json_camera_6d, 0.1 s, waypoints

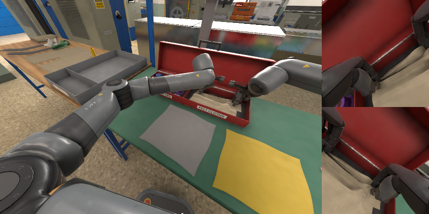R 395 -20 570, 0 70 72, 53 -61 59, 0, tips 18 39 122, 24 56 125, 6 56 124, -14 43 57. L 241 -95 638, 1 70 71, -51 62 -60, 0, tips 16 -36 123, 24 -51 124, 6 -50 124, -14 -43 57. Base. Head 14 46. Camera 419, 0 -70 -71
{"right": {"position": [0.395, -0.020, 0.570], "rotation": [-0.849, -0.380, 0.367, 0.528, -0.606, 0.595], "gripper": 0.000, "thumb": [0.018, 0.039, 0.122], "index": [0.024, 0.056, 0.125], "middle": [0.006, 0.056, 0.124], "ring": [-0.014, 0.043, 0.057]}, "left": {"position": [0.241, -0.095, 0.638], "rotation": [0.862, 0.356, -0.361, -0.507, 0.615, -0.604], "gripper": 0.000, "thumb": [0.016, -0.036, 0.123], "index": [0.024, -0.051, 0.124], "middle": [0.006, -0.050, 0.124], "ring": [-0.014, -0.043, 0.057]}, "base": [0.000, 0.000, 0.000], "head": [0.249, 0.798]}

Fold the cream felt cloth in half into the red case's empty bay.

{"right": {"position": [0.396, -0.020, 0.572], "rotation": [-0.848, -0.379, 0.371, 0.530, -0.604, 0.595], "gripper": 0.000, "thumb": [0.023, 0.073, 0.104], "index": [0.022, 0.036, 0.115], "middle": [0.006, 0.039, 0.115], "ring": [-0.013, 0.042, 0.057]}, "left": {"position": [0.243, -0.094, 0.641], "rotation": [0.859, 0.363, -0.360, -0.512, 0.610, -0.605], "gripper": 0.000, "thumb": [0.023, -0.075, 0.103], "index": [0.022, -0.033, 0.115], "middle": [0.006, -0.033, 0.113], "ring": [-0.013, -0.043, 0.057]}, "base": [0.000, 0.000, 0.000], "head": [0.256, 0.794]}
